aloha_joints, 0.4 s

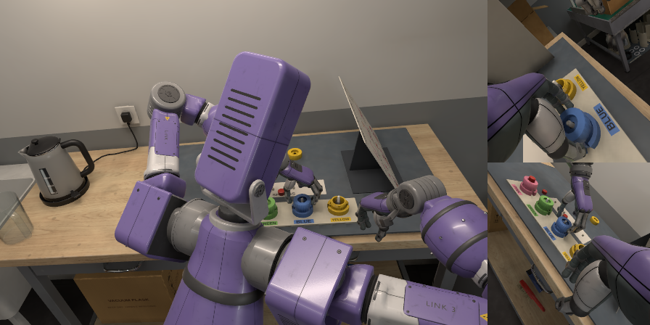R joints 132 87 -94 138 102 -60 -7, 360 -203 126, 0 0 -100, 54 84 0, 32, tips 15 23 125, 23 70 126, 7 70 126, -10 40 66. L joints 154 35 -135 122 91 -22 21, 443 33 69, 0 1 -100, -47 88 1, 57, tips 15 -11 125, 24 -82 125, 6 -83 125, -10 -40 66. Torso joints 412. Base. Camera -308 -353 855, 63 50 -59, 54 -83 -12
[2.680, 0.608, -2.360, 2.128, 1.582, -0.376, 0.364, 0.59, 0.015, -0.011, 0.125, 0.024, -0.082, 0.125, 0.006, -0.083, 0.125, -0.010, -0.040, 0.066, 2.311, 1.516, -1.644, 2.402, 1.786, -1.040, -0.122, 0.33, 0.015, 0.023, 0.125, 0.023, 0.070, 0.126, 0.007, 0.070, 0.126, -0.010, 0.040, 0.066, 0.412, 0.000, 0.000, 0.000]

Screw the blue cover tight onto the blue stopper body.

[2.491, 0.640, -2.089, 2.272, 1.002, -0.917, 1.369, 0.59, 0.015, -0.011, 0.125, 0.024, -0.083, 0.125, 0.006, -0.082, 0.125, -0.010, -0.040, 0.065, 2.309, 1.519, -1.646, 2.401, 1.786, -1.038, -0.126, 0.34, 0.015, 0.023, 0.125, 0.023, 0.071, 0.126, 0.007, 0.070, 0.126, -0.010, 0.041, 0.065, 0.412, 0.000, 0.000, 0.000]
